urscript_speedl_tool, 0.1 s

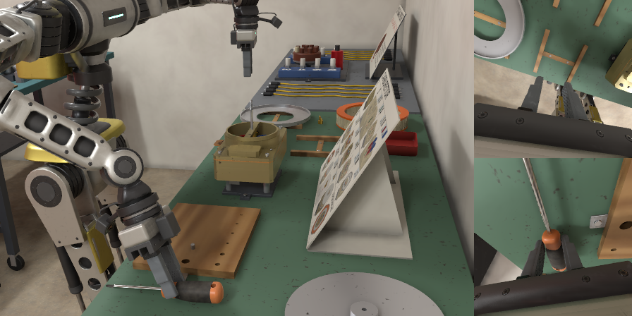R -121 498 733, 36 90 -25, 23 17 96, 28. L 20 312 1508, 0 100 0, -10 0 -99, 33. Base. Camera 529, -1 36 93, 100 4 0

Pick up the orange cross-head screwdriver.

speedl(in_tool([-0.022, 0.096, -0.094, -0.39, -0.37, -0.12]), a=5) # right
rq_move(219) # right
speedl(in_tool([-0.076, 0.148, -0.032, 0.01, 0.00, -1.21]), a=5) # left
rq_move(172) # left
set_base([0.000, 0.000, 0.00])
